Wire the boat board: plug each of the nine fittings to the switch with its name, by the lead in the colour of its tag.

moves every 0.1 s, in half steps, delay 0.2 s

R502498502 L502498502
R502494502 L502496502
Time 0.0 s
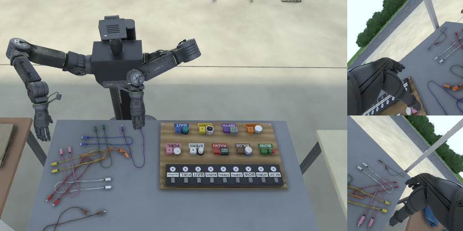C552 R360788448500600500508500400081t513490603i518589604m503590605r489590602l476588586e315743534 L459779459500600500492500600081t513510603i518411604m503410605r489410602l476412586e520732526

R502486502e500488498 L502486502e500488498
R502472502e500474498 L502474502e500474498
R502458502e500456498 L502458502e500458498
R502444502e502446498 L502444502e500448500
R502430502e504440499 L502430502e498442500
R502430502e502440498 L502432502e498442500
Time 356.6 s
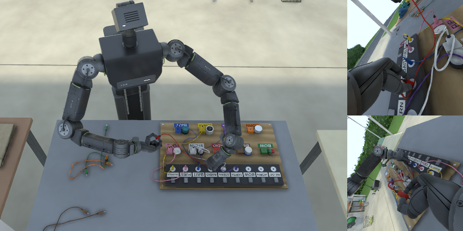C552 R485804451552507585569556454003t515526590i516548592m506537556r492535550l482534545e378798458 L552841430500600495588503547001t511471604i515452606m505462553r492464547l482465543e566777512

Lt502508500i498491499m500502507r500502507l501502506
Lt502509500i498490499m500501507r500501507l500501503
Lt501508500i498490500l500500502
Lt500504500i499495500m500500503l500500501
Lt500501500i500499500m500500503r500500501l501501502
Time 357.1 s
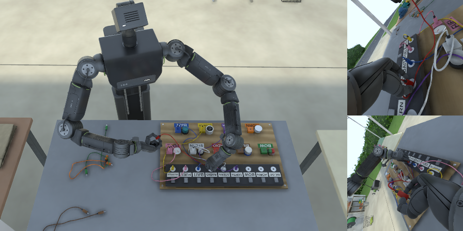C552 R485804451552507585569556454003t515526590i516548592m506537556r492535550l482534545e378798458 L552841430500600495588503548012t513478604i513444605m505464560r492466554l482467547e566777512

L498496502t500499500m500500502
L498486502m500500501
L496470501l500500501
L489440504e517472508
L476412507500498500500e525460516
L456384515505490507500e531450527
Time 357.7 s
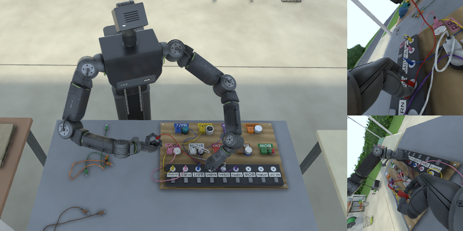C552 R485804451552507585569556454003t515526590i516548592m506537556r492535550l482534545e378798458 L552839430500600495588502548015t513480604i513441605m505464563r492466555l483468549e567776512

L432366522509480514500
L408362532514470523500
L390366538518462532500
L375378541520458539500
L366390545524456544500
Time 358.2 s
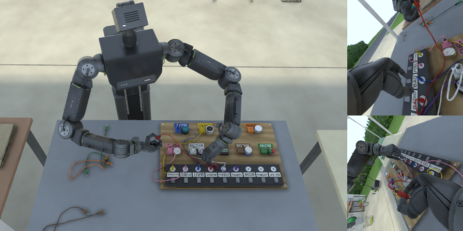C552 R485804451552507585569556454003t515526590i516548592m506537556r492535550l482534545e378798458 L543818433495600498583505555015t513480604i513441605m505464563r492466555l482467550e573767517

L357404548525456548500
L350418550526456552500e507486516
L350438550523458554500
L357460548521462554500
L382482538517468546500
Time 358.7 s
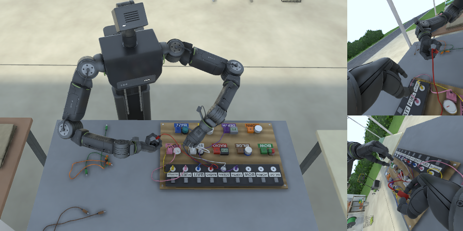C552 R485804451552507585569556454003t515526590i516548592m506537556r492535550l482534545e378798458 L516797441467594506560516578015t513480604i513441605m505464563r492466555l482467550e575762523

L410498530511478537500
L441506518505486524500
L465508511
L482506506
hold
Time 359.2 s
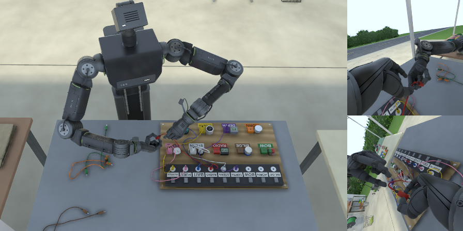C552 R485804451552507585569556454003t515526590i516548592m506537556r492535550l482534545e378798458 L494793447441580506538521590015t513480604i513441605m505464563r492466555l482467550e575764524

hold
hold
hold
L493504503500500502500
L489510506498498502500
L482518506497498504500
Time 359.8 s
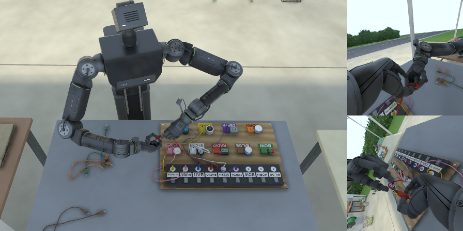C552 R485804451552507585569556454003t515526590i516548592m506537556r492535550l482534545e378798458 L492793448439579505536522591015t513480604i513441605m505464563r492466555l482467550e575765524

L478522508
L476524507498498502500
L476524505
L479522504
L481518504
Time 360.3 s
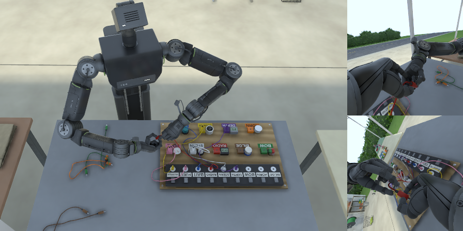C552 R485804451552507585569556454003t515526590i516548592m506537556r492535550l482534545e378798458 L489797449438578504535524591015t513480604i513441605m505464563r492466555l482467550e574767524

L487514503
L489508502
hold
hold
hold
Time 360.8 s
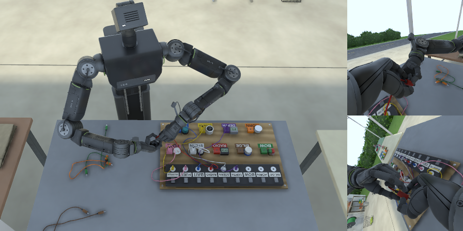C552 R485804451552507585569556454003t515526590i516548592m506537556r492535550l482534545e378798458 L486800449437578503534524591015t513480604i513441605m505464563r492466555l482467550e573770523

hold
Lt500496500i500504500
L499500504
Lt500496500
Lt500496500i500504500
Li500504500
Lt500497500i500504500
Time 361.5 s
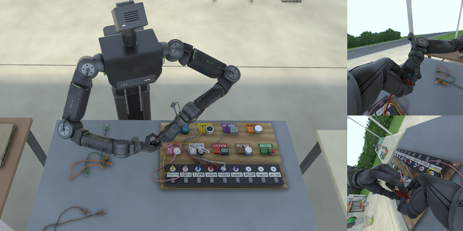C552 R485804451552507585569556454003t515526590i516548592m506537556r492535550l482534545e378798458 L485801449438578503534524591010t513476604i513444605m505464563r492466555l482467550e573770522

Lt500497500i500504500
Lt500496500i500504500
Lt500498500i501504500
Li500501500
Lt500493498i501506498m500500499r500500499
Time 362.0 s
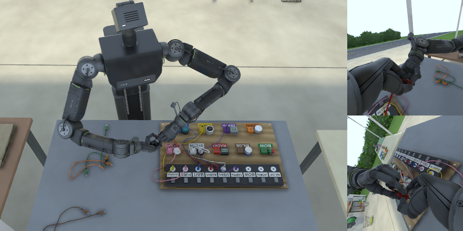C552 R485804451552507585569556454003t515526590i516548592m506537556r492535550l482534545e378798458 L485801449438578503534524591004t513473604i513449605m505464563r492466555l482467550e573770523

Lt501488496i502511496m500500497r500500497l500500498
Lt501487496i502513496l501500498
Li502512496m500500497
Lm500500497r500500498l501500498
Lr500500498
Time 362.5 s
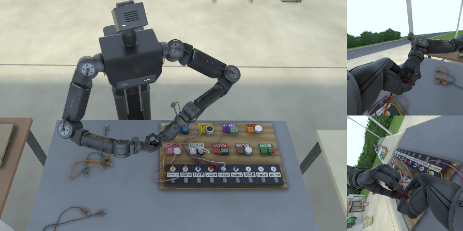C552 R485804451552507585569556454003t515526590i516548592m506537556r492535550l482534545e378798458 L485801449438578503534524591001t513471604i514451605m505464561r492466553l482467548e573770523

Lm500500497r500500498l500500498
hold
Lt501487496m500500497r500500498l500500498
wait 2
Rt500502500i500498499 Li502512495m500500498r499499498l500499499
Rt501500500i500499500
Rt500499500i500501500
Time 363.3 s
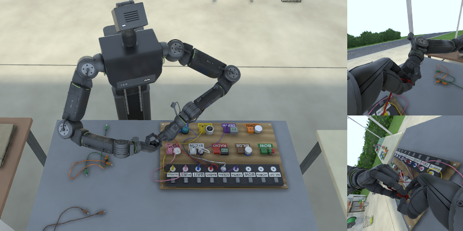C552 R485804451552507585569556454003t515526590i516548592m506537556r492535550l482534545e378798458 L485801449438578503534524591001t513471604i514451605m505463555r492466549l483467545e573770523

Rt500498500i500502500
Rt500497500i500503500 Li501512496m500499499r500499499l500499499
Rt500497500i500503500
Rt499495500i499508500m500500502r500500502l500500501
Rt499498500m500500504l500500502
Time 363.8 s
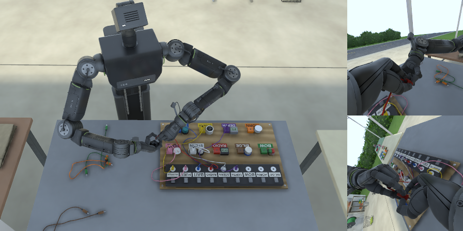C552 R485804451552507585569556454007t515523590i515550592m506537556r492535550l482534545e378798458 L485801449438578503534524591002t513471604i514451605m506463554r491465548l482466543e573770523

Rm500500505r500500503l500500503
Rt500501500
R496498499t500501500m500500503l500500502 L500496502
R493498492r500500501 L504492501
R483498482l500500501 L516482501
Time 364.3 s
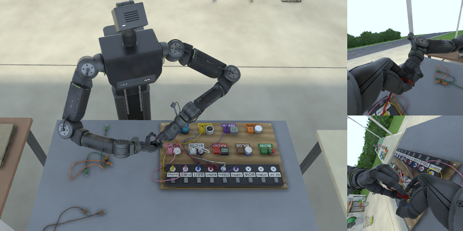C552 R485804451552507585569556454013t514521590i515557592m506536561r492535553l482534548e378798458 L485801449438578503534524591002t512471604i514451605m506462553r492465547l482465543e573770523

R473498472r500499501 L534468503498500500500
R458500465l500500501 L564460507494504489500
R447504460 L601462513488510471500
R437508460r500499501 L633474520483518456500
R431508461l500499501 L654490524479524446500
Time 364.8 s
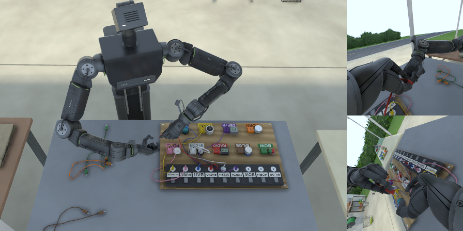C552 R481804447552507585569556454013t514521590i515557592m506536562r492535554l482534549e377797458 L490797449439579503535524590002t512471604i514451605m506462553r492465547l482465543e575767525

R430510465 L664510526479530443500
R433510470 L668528527481532445500
R443510478500500500500 L668546527484534448500
R458508485 L666562529488536452500
R473506494 L660578527493534456500
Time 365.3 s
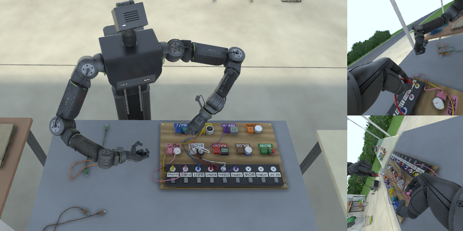C552 R468806438552507585568556453013t514521590i515557592m506536562r492534555l482533550e370795459 L524798454471596498558519579002t512471604i514451605m506462553r492465547l482465543e578756539

R484502497 L652596526498534461500
L634612524500528469500e498516489
L610626519503520478500e496528479
L579624514501512486500e496534472
L549608510502506490500
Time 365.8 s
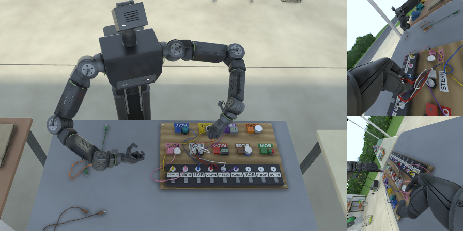C552 R463807437552507585568556453013t514521590i515557592m506536562r492534555l482533550e367794460 L554815458496600497577505564002t512471604i514451605m506462553r492465547l482465543e578754544

L523584507
L509554506
L499530504
hold
hold
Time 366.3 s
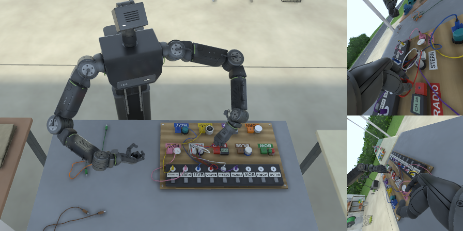C552 R463807437552507585568556453013t514521590i515557592m506536562r492534555l482533550e367794460 L562833460500600499579501561002t512471604i514451605m506462553r492465547l482465543e578760541

hold
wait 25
Rt500498503i499503504
Rt500490510i498513511
Rt501477514i498524513
Rt501475511i499524508
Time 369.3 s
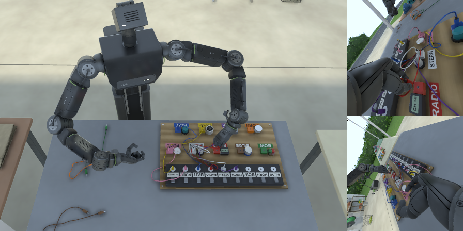C552 R463807437552507585568556454013t514521591i514558593m506536562r492534555l482533550e367794460 L562834460501600499579500561002t512471604i514451605m506462553r492465547l482465543e577761540

Rt499478504i500518501
Rt498489499
Rt498494498
hold
R496500501t499505501i500497501 L500500502500500502500
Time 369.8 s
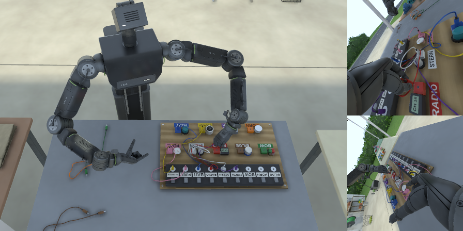C552 R463807437552507585568556454057t514492604i512588604m506536562r492534555l482533550e367794460 L562834460501600499579500561002t512471604i514451605m506462553r492465547l482465543e577761540

R488500491495500505500t499511501i500492501 L502508502499500506500
R476504477485502513500t500516501i501488501 L504516503498500512500
R457510452468502528500i500489500 L504522503497500514500
R437520430450504545500t500511500 L504526501497500514500
R421530410437504556500t500512500i500493499 L502526500
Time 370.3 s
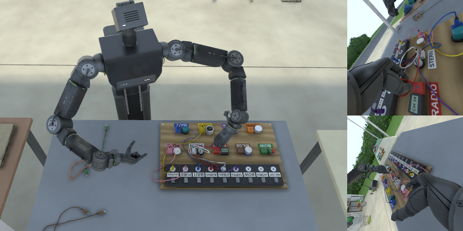C552 R462808435552510585567557452045t513500605i512580606m506536562r492534555l482533550e367793460 L563835460498600498579502561002t512471604i514451605m506462553r492465547l482465543e577761540

R411538398430504563500t500513500i500489500 L500524502
R407544390425502564500t500511500i500488500 L498518502
R405550388423500566500t500504500i500488500 L498516502
R405556388421498565500t500502500i500495500 L498514502
R407560388421496567500t500499500i500499500 L498514502
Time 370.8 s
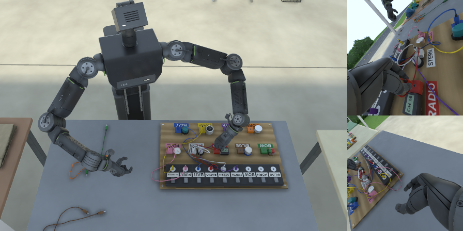C552 R448816418542558570546552428020t513518605i513565605m506536562r492534555l482533550e362782454 L563840460492600497579508561002t512471604i514451605m506462553r492465547l482465543e576765538

R409566389421494567500t500506499i500495499m500500499r500500499l501500499
R412572392422494568500t500502500i500497500m499500500r499500500l501500500
R421576402427492566500t500503499i500496499
R434578415433492564500t500507499i501493499m500500499r500500499l500500499e524520495
R452570437446492552500t500499500i500501500m500500501r500500501l500500501 L500504502
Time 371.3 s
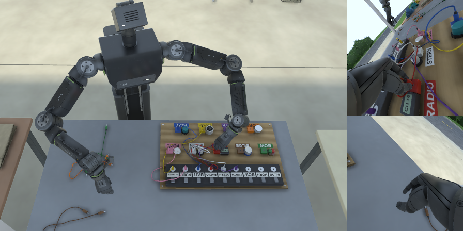C552 R429829394506596528531525408012t513522604i513557605m506536562r492534555l482533550e361778452 L563842460492600497579508561002t513471604i514451605m506462553r492465547l482465543e576766538

R468558457459494540500i500502501l500500501
R485542476474496525500m500500501r500500501l500500501
R494528491
R496516497
hold
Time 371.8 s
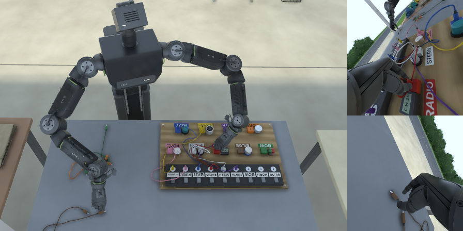C552 R418842380473596493530502405012t513522604i513557605m505536563r491533556l482533551e365782452 L563842460492600497579508561002t513471604i514451605m506462553r492465547l482465543e576766538

hold
hold
hold
R501508496 L498504500
R504518491 L498508500
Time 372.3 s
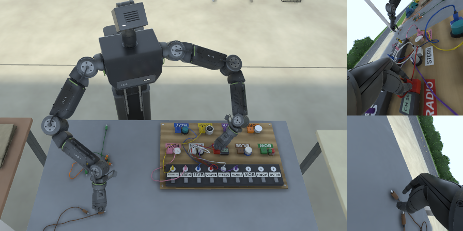C552 R418844379471595491531500405013t513521604i513557606m505536563r492533556l482533551e366783452 L563842460492600497579508561002t512471604i514451605m506462553r492465547l482465543e576766538

R507528487 L498512500
R507534487 L498514502
R506534491 L498516502
R503532495 L498514502
R503526496 L498512502
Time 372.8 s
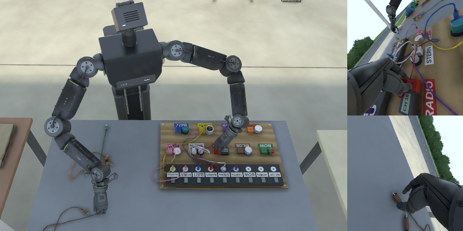C552 R419849377471595491531500405013t513521604i513557606m505536563r492533556l482533551e369785451 L563843460492600497579508561002t513471604i514451605m506462553r492465547l482465543e576767538

R500520498
R500514500
R500510500
hold
hold
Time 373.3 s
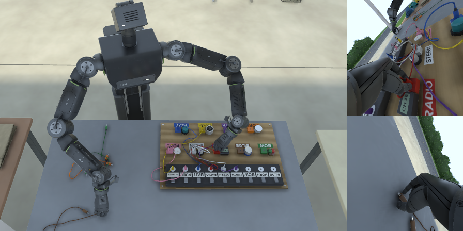C552 R419853376471595491531500405013t513521604i513557606m505536563r492533556l482533551e372787451 L563844460492600497579508561001t512470604i514451605m506462553r492465547l482465543e576768537

hold
L500502502
L500498502
Ri500501500 L500498502
hold
Rt500501500
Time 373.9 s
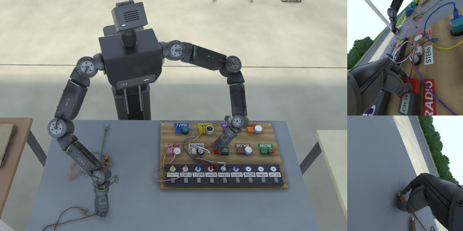C552 R419853376471595490531500405013t513521604i513556605m505536563r492533556l482533551e372788451 L563844460492600497579508561001t512470604i514450606m506462553r492465547l482465543e576767537

hold
hold
Ri500502500 L500504502t502486495i502515494r500499500
L500508502
L500512502t502485495i503516494
L500516502i503516494
Rt501501500
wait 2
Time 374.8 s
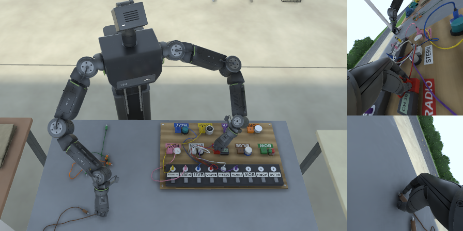C552 R419853376471595491531500405013t512522604i513557605m505536563r492533556l482533551e372788451 L563844460492600497579508561001t512470604i515450606m506462553r492464547l482465543e576768537

L498504502
Rt500504500i500498500l500500499 L498496502t502487495i502515494
Rt501508499i501493499m500500498r500500498l501500498 L498494502t502488496
Rt501511498i501491498m500500497
Rt501507498r500500497l501500498 Li501514495
Rt501501499i501497499m500500497l501500498
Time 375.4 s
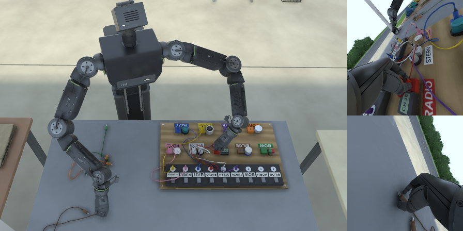C552 R420853376470595491531500405010t512524604i513556605m505536562r492533555l482533550e372788451 L563844460492600497579508561001t512470604i515450606m506462553r492464547l482465543e576768537

Rt500496501i499504501m500500497r500500498l500500498
Rm500500499r500501499l500501499
Rt500499501i499502501m500500501r500501500 Lt501488496i502513495
Rt501504499i501497499l500500501 Lt501493498i501508497m500500502r500501501l500500501
Rt501509498i501491498m500501499r500501499l500500499 Lt501503500i500499499m500503504r500502503l500501503
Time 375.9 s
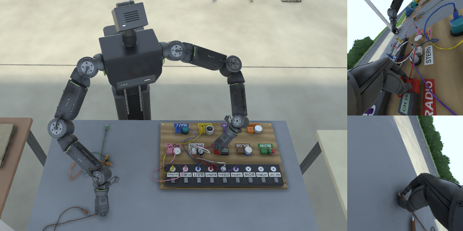C552 R420853376471595491531500405005t512527604i513553604m505536558r492533552l482533547e372788451 L563844460492600497579508561001t512470604i513450606m506462553r492464547l482465543e576767538

Rt502510497m500500497r500500498l500500498 Lt501509500i500492499m500501508r500502507l500501504
Ri501492498 Lt501510500i500491500
Rt501508498i501492498m500500497r500500498l501501498 Li499492500
Rr500500498l500501498 Lt500504500i500497500l500500501
Rm500500498 Lt500501500m500500502r500500502l500500501
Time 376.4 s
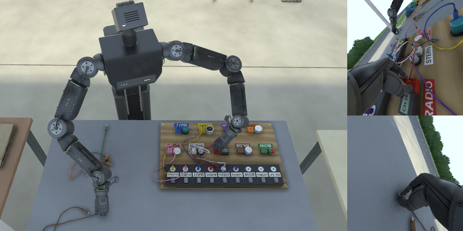C552 R420853376471595491531500405001t512530603i513551604m506536556r492534551l482534546e372788451 L563843460492600497579508561010t513477604i513444605m506464560r492466553l482466547e576767538

Rt501509497i501491497m500501498r500501498 L498498500i500501500l500500501
L498488500r500500501l500500501
L495472495l501501502
L484446487
Rr499501499l500501499 L471424473e508472491
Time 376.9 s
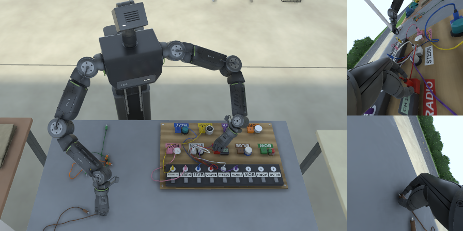C552 R420853376471595491531500405002t512530604i513550604m506538553r492535548l482535544e372788451 L563843460492600497579508561015t513480604i513441605m506464563r492466556l481466548e576767538

L453412460
L441410449
L432416445
R500500502 L430426444
R500490502 L430436446
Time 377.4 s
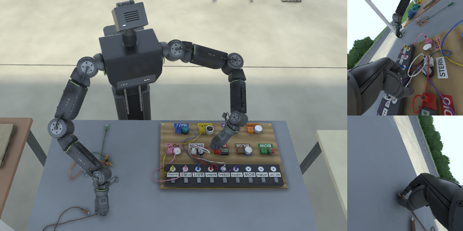C552 R420853376471595491531500405002t512530603i513550604m506538553r491536547l481535543e372787451 L556828453492600497579508561016t513481604i513441605m506464563r492466556l482467550e577762537

R500476502 L430444446502500502500
R500446502t501507498i501493498 L431448447505496507500
R504420503498496502500t501504499i501496499 L432452445509492514500
R507404506493474513500t500502500i500497500m500500501r500500501l501499501 L432454445516486522500
R511402508489450524500t500503499m500500502r500499502 L432456445519484526500e480506428
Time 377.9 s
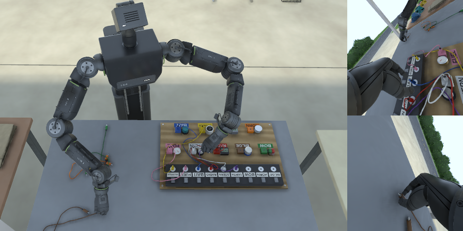C552 R420849376471595491531500405002t512530604i513551604m506538553r491536547l481536543e371786451 L543816442491600499578508562015t513481604i513441605m506464563r492466556l482467550e576762528

R512412511486430536500t501505499i501495499 L432458445522482529500
R512422511485422540500t501507498i501493498m500500501e463446490 L432458443524480532500
R512432511487418544500t501507498i502492497m500500499r500501499 L431460440526478534500
R512438511489418545500t500508497i501491496l500500499 L429462440525476536500
R512444511490418547500t501509497i502490496 L427462440527474538500
